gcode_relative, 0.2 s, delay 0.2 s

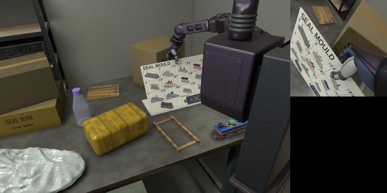R 593 -308 251, -35 13 -93, 93 -3 -36, 38, tips 13 14 104, 17 65 105, 4 65 105, -10 65 102, -23 67 91. Base. Camera -229 560 741, 68 -52 -52, -64 -77 -7

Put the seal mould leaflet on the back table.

G91 G1 X8.4 Y-2.7 Z19.0 A0.0 B0.0 C0.0 S43.9
M100 (thumb) -0.2 -2.7 0.0
M100 (index) 0.1 2.5 -0.2
M100 (middle) 0.0 2.8 -0.1
M100 (ring) 0.0 1.0 0.0
M100 (little) 0.0 2.0 0.0
